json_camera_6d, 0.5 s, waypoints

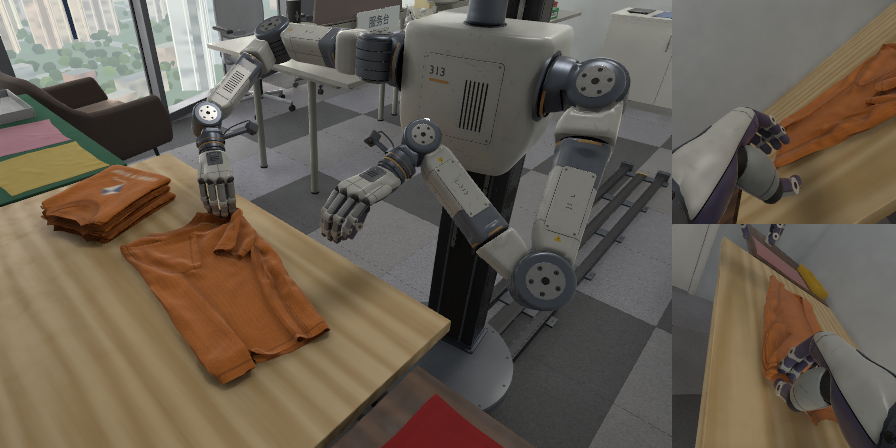R -246 -32 1068, 8 94 33, 28 29 -91, 0, tips 16 44 122, 21 58 125, 4 56 124, -12 54 122, -27 55 110. L 8 14 853, -33 90 28, 71 5 70, 44, tips 14 -17 124, 21 -76 125, 4 -76 125, -13 -77 122, -28 -78 109. Base. Camera 1387, 0 -84 -55
{"right": {"position": [-0.246, -0.032, 1.068], "rotation": [0.956, -0.165, 0.242, 0.282, 0.294, -0.913], "gripper": 0.000, "thumb": [0.016, 0.044, 0.122], "index": [0.021, 0.058, 0.125], "middle": [0.004, 0.056, 0.124], "ring": [-0.012, 0.054, 0.122], "little": [-0.027, 0.055, 0.110]}, "left": {"position": [0.008, 0.014, 0.853], "rotation": [-0.616, -0.433, 0.659, 0.714, 0.046, 0.698], "gripper": 0.044, "thumb": [0.014, -0.017, 0.124], "index": [0.021, -0.076, 0.125], "middle": [0.004, -0.076, 0.125], "ring": [-0.013, -0.077, 0.122], "little": [-0.028, -0.078, 0.109]}, "base": [0.000, 0.000, 0.000]}

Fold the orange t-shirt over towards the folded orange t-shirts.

{"right": {"position": [-0.248, -0.033, 1.074], "rotation": [0.956, -0.166, 0.241, 0.281, 0.294, -0.913], "gripper": 0.023, "thumb": [0.015, 0.026, 0.124], "index": [0.021, 0.067, 0.125], "middle": [0.004, 0.067, 0.125], "ring": [-0.012, 0.067, 0.122], "little": [-0.027, 0.068, 0.110]}, "left": {"position": [0.009, 0.014, 0.854], "rotation": [-0.616, -0.434, 0.658, 0.714, 0.046, 0.699], "gripper": 0.044, "thumb": [0.015, -0.018, 0.124], "index": [0.021, -0.074, 0.125], "middle": [0.004, -0.076, 0.125], "ring": [-0.013, -0.076, 0.122], "little": [-0.028, -0.078, 0.109]}, "base": [0.000, 0.000, -0.001]}
